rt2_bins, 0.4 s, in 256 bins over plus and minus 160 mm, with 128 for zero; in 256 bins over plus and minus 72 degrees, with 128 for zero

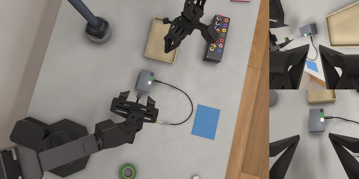R 247 -189 889, -7 54 -84, 99 13 0, 66. L 284 -2 934, -6 -59 -80, 19 78 -59, 22. Camera 263 -256 1683, -5 11 -99, 92 38 0

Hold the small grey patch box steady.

0 127 131 125 127 128 130 0 140 97 105 127 150 134 171
